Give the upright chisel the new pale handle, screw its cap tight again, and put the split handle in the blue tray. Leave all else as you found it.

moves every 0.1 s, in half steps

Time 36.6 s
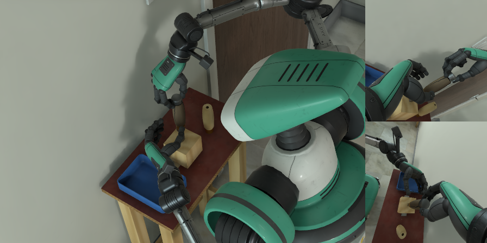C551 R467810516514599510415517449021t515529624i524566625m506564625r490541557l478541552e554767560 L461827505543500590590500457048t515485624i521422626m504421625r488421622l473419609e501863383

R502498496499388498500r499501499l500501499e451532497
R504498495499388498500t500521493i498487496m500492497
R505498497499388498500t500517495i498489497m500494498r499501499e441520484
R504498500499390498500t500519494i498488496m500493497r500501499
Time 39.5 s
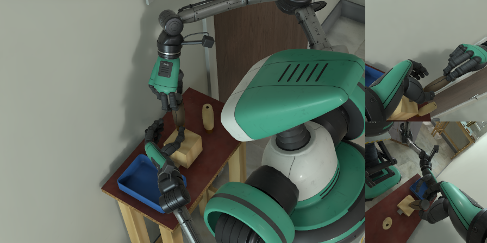C551 R467810516508598517457519412034t515522624i524571625m507571625r490540565l479539559e549758554 L461827505543500590590500457048t515485624i521422626m504421625r488421622l473419609e501863384

R498500501499612503500r500500501e554464493
R499498503501610502500
R499498503501608502500
R499500503501606502500e516466476
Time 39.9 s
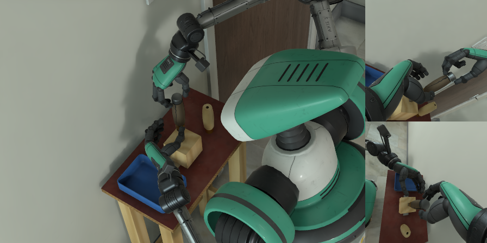C551 R467810516517598505406518472034t515522624i524571625m507571625r490540566l479539559e559748550 L461827505543500590590500457048t515485624i521422626m504421625r488421622l473419609e501863383

R501500502503608501500e497490490
R499500503503610501500e478504499
R499498503503610501500e461512501
R501498502503610501500e451502488
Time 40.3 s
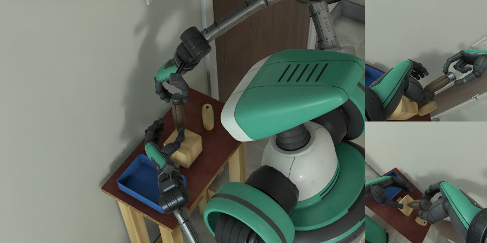C551 R467810516515598491415518549034t515522624i524571625m507571625r490540566l479539559e555748549 L461827505543500590590500457048t515485624i521422626m504421625r488421622l473419609e501863384

R503498501503610501500e446488472
R503498501503610501500e442486465
R503500501502610499500
R504500500502610499500
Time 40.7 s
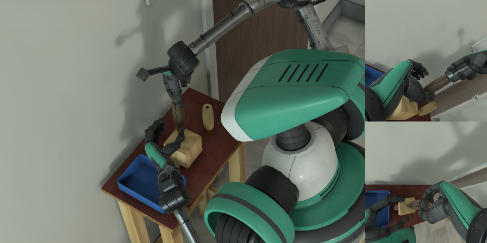C551 R467809516505598483468518593034t515522624i524571625m507571625r490540566l479539559e544746543 L461827504543500590590500457048t515485624i521422626m504421625r488421622l473419609e501863383

R504500500502610499500e448486452
R504500500501610497500
R503498498501610497500e456498461
R502498496501606497500
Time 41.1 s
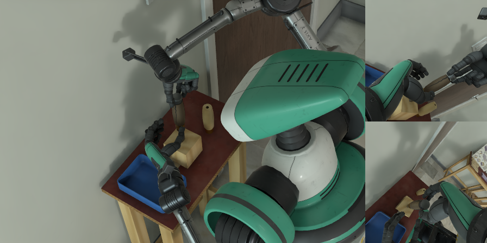C551 R467809516490598485556518581034t515522624i524571625m507571625r490540566l479539559e534744534 L461827504543500590590500457048t515485624i521422626m504421625r488421622l473419609e501863383

R502498496502568499500
R502500499500526500500
hold
hold
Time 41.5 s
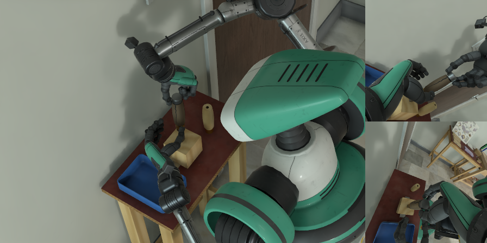C551 R467809516486598489578517560034t515522624i524571625m507571625r490540566l479539559e531745532 L461827504543500590590500457048t515485624i521422626m504421625r488421622l473419609e501863384

R500500500500498500500t500502500i500498500m500498500
Rt500507500i500493500m500492500
R500500500500498500500t500506500i500494500m500495500
R500500500500490500500t500507499i500497499m500497499r500500499
